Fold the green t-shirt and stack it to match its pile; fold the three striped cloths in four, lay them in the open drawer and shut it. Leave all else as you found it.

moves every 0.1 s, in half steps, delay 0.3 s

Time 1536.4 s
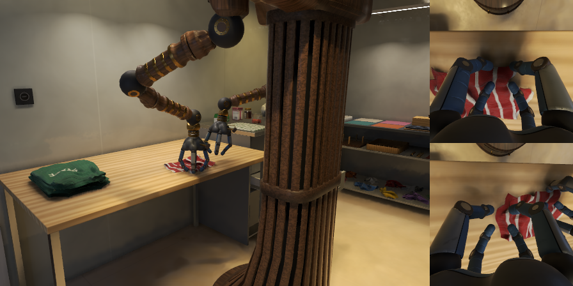C514 R503616682483597483401483500052t500465679i536500679m500536679r464500679e612516714 L472629642500600500501500400055t500538679i538500679m500464678r462500679e416514567

Lt500485494i478500491m500519492r521500491
Lt500480491i471500486m500528487r529500486
Lt500485493i479500489m500522490r521500490
Lt500495499i494500498m500507498r507500498
Lt500501503i502499503m500499503r499500503
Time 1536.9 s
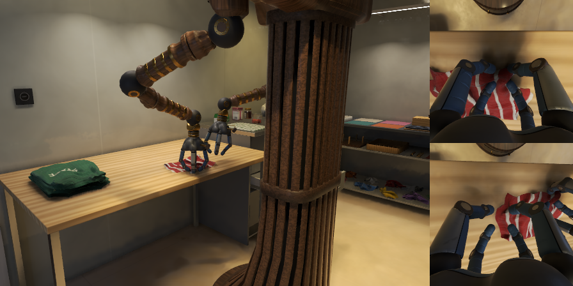C514 R503616682483597483401483500052t500465679i536500679m500536679r464500679e612516714 L472630642500600500501500400043t500532677i530500677m500469676r469500676e416514567

Lt500502503i503499504m500498503r498499503
L501498496t500498500i498499500m500502500r502500500
Lt500494497i492500496m500508496r508500496
Lt500495498i494500497m500506497r506500497
Lt500495498i493500497m500508497r508500497
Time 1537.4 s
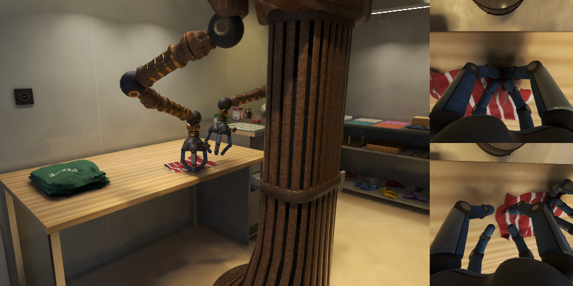C514 R503616682483597483401483500052t500465679i536500679m500536679r464500679e612516714 L472630642500600500501500400018t500521674i517500672m500483672r483500672e416514567

Lt500488494i483499490m500517490r517499490
L502500497t500484491i478499486m500523486r523499485
Lt500481488i473499481m500527481r527499480
Lt500480487i473499480m500528480r528499479
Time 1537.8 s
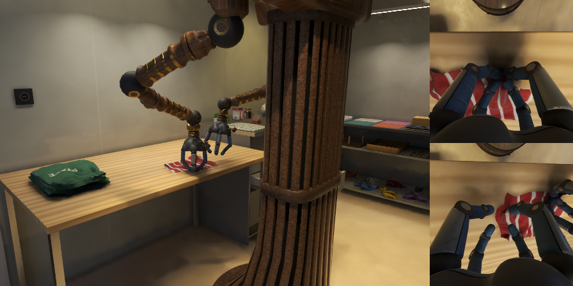C514 R503616682483597483401483500052t500465679i536500679m500536679r464500679e612516714 L472630642500600500501500400013t500518673i514501671m500485672r486501672e416514567

Li472499480m500528479
L501498496r528499479
Lt500480487m500529479
L502500497i472499479
Lr529499478
hold
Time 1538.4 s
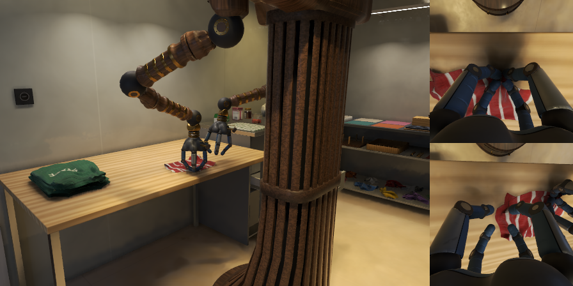C514 R503616682483597483401483500052t500465679i536500679m500536679r464500679e612516714 L472630642500600500501500400010t500516673i513501671m500486672r487501672e416514567

Li471499479
hold
hold
Lt500479486m500530478
hold
hold
Li471499478r530499477
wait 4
R493500495502500497500 L498492496505500496500
R487504494507500493500t500499500i501500500m500501500 L496484492507500493500
R486506492510500493500 L494482491509500491500
R486506492509500491500 L493482493509500491500
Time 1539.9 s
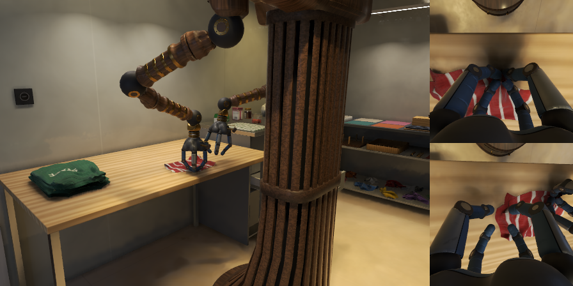C514 R503616682483597483401483500052t500465679i536500679m500536679r464500679e612516714 L473630642500600500501500400010t500516674i513501672m500486672r487501673e416514567

R486504495509500491500 L495482494509500491500
R486504495509500491500 L495482494510500490500
R486508492509500491500 L493484493514500488500e486494451
R484510491507500493500 L490486490516500484500e486496441
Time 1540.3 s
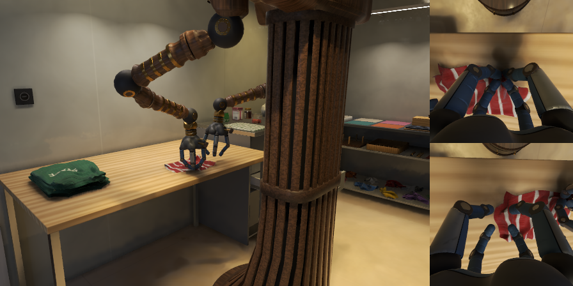C514 R499617681490599489401489499053t500464679i537500679m500536679r464500679e604516714 L472626641506600507501507400010t500516674i513501672m500486672r487501673e413513559

R483512490506500495500 L490486490517500483500e487500435
R483512490506500495500 L490486490517500483500
R483510493509500494500 L490486490517500483500
R483508493508500496500 L491488491516500484500
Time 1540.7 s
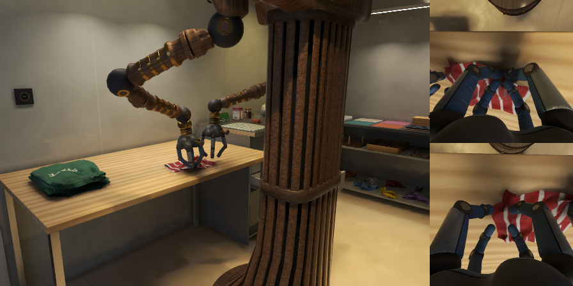C514 R497619680495600494400495499053t500464679i537500679m500537679r464500679e594516714 L470623640515598515502515401010t500516674i513501672m500486672r487501673e410512548

R492506494 L496492495510500490500
R500502497501500498500
hold
hold
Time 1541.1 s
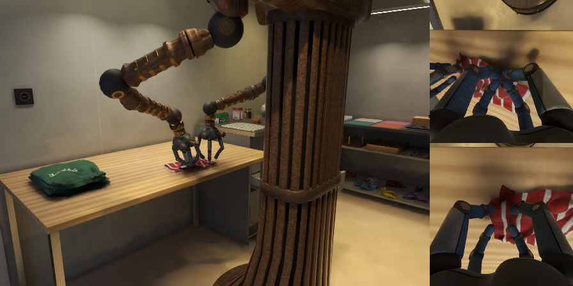C514 R492622679499600500400499499053t500464679i537500679m500537679r464500679e586517713 L468620638527592528505528404010t500516674i513501672m500486672r487501673e409513533

hold
hold
hold
R503498500
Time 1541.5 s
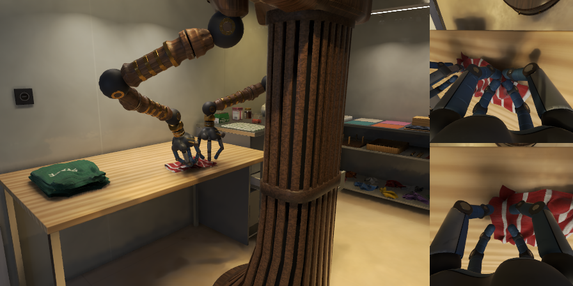C514 R492622679500600500400500499053t500464679i537500679m500537679r464500679e585518713 L468620639528591529505528404010t500516674i513501672m500486672r487501673e409513532

hold
L503500500
hold
hold
R503508495 L501498498
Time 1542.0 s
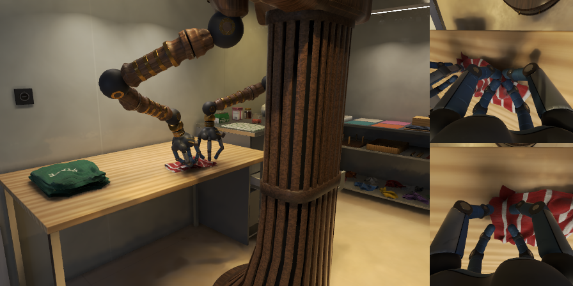C514 R492622679500600500400500499053t500464679i537500679m500537679r464500679e585518713 L468620638528591529505528404010t500516674i513501672m500486672r487501673e409513532

R506516492
R506516492
R505516493t500501500i499500500m500499500
R506518492
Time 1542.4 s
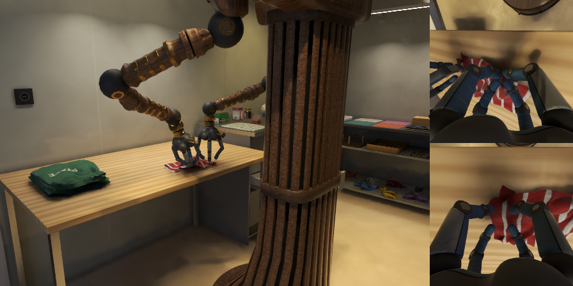C514 R493623679500600500400500499053t500464679i537500679m500537679r464500679e585518713 L468620639528592529505528404010t500516674i513501672m500486672r487501673e409513532

R506516492
R503508495
R502502497
Re493494503
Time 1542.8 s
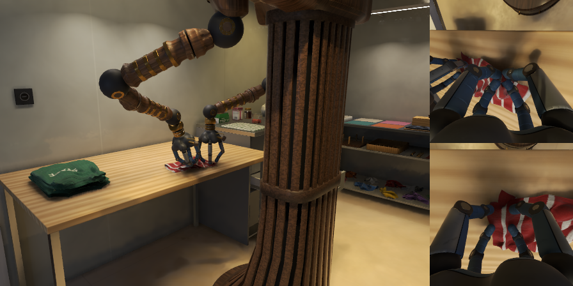C514 R493627677500600500400500499052t500464679i536500679m500536679r464500679e585521712 L468620639528592529505528404010t500516674i513501672m500486672r487501673e409513532

hold
hold
hold
R503502500
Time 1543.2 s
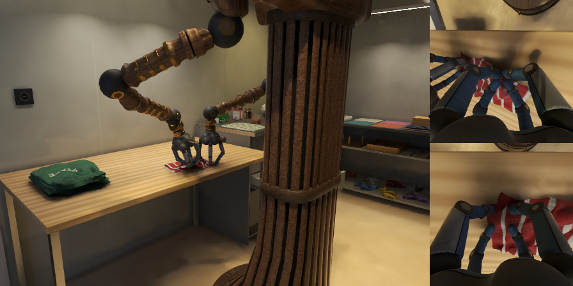C514 R494629676500600500400500499051t500465679i536500679m500536679r464500679e585521711 L468620639528592529505528404010t500516674i513501672m500486672r487501673e409513532

R503506500
hold
R501504498
hold
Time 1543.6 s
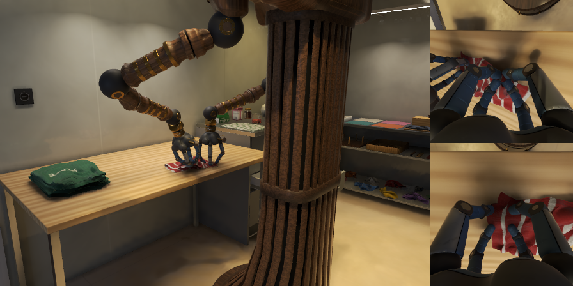C514 R494629676500600500400500499051t500465679i536500679m500536679r464500679e585521712 L468620639528592529505528404010t500516674i513501672m500486672r487501673e409513532

hold
Rt500503500i498500500m500497500r503500500
Rt500505498i493500497m500492497r508500497
R502504497t500517492i476500489m500476488r524500489
Rt500527485i462500478m500462477r537500478
R501500496t500527484i463500475m500463475r537500475
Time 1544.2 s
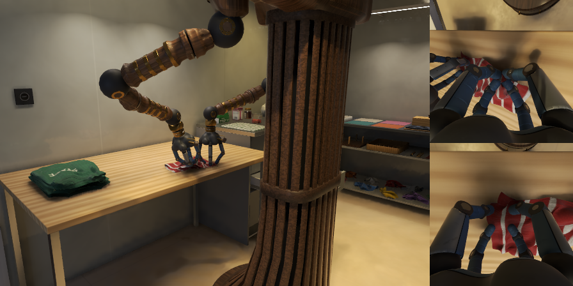C514 R494629676500600500400500499051t500465679i535500679m500536679r464500679e585521711 L468620639528591529505528404010t500516674i513501672m500486672r487501673e409513532

Rt500517490i476500484m500475484r524500484
R502500497t500513493r520501488
R502500497i478500486
Rt500515491i477501484m500475483r522502486
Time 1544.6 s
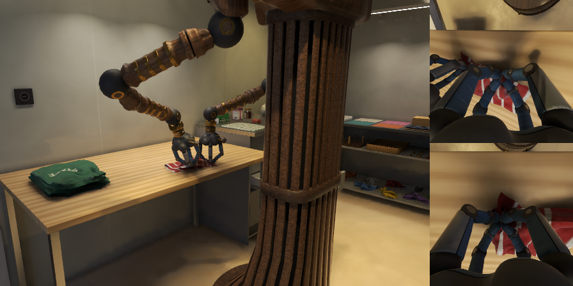C514 R494630676500600500400500499010t500484670i513500669m500514669r488499667e584521711 L468620639528591529505528404010t500516674i513501672m500486673r487501673e409513532

R502500497i476501483r522502485
Rt500516490m500474482r523502484
Ri475501482
Rt500517490m500473481
